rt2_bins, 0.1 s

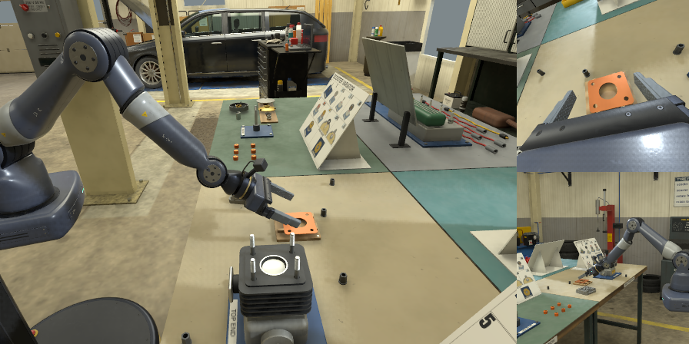R 724 -257 61, 83 -22 -51, -26 -96 -1, 110. Base. Camera 460 -865 505, 25 85 -46, 95 -30 -3

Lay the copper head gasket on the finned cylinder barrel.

0 132 126 122 128 128 130 0 128 128 128
